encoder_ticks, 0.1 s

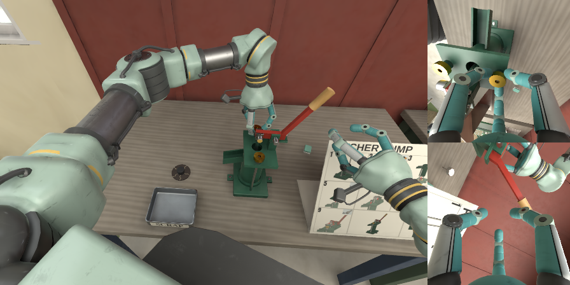R joints 71 55 -93 132 -6 -45 104, 531 -90 315, 77 63 -12, 9 8 99, 46, tips 0 -31 147, 27 15 146, -27 16 146. L joints 85 24 -84 70 -119 108 69, 583 123 208, -10 -17 -98, 52 83 -20, 25, tips 0 20 146, 18 -11 147, -19 -10 146. Torso joints 458. Base. Head 26 48. Camera 98 33 672, 60 29 -75, 44 -90 0
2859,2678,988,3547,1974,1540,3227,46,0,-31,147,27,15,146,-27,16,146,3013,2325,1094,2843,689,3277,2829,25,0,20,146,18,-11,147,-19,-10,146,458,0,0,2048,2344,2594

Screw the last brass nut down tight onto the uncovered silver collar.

2859,2677,988,3548,1975,1539,3227,46,0,-31,147,27,15,146,-27,16,147,3013,2327,1093,2846,690,3275,2819,8,0,6,139,-1,1,135,3,1,134,458,0,0,2048,2344,2594
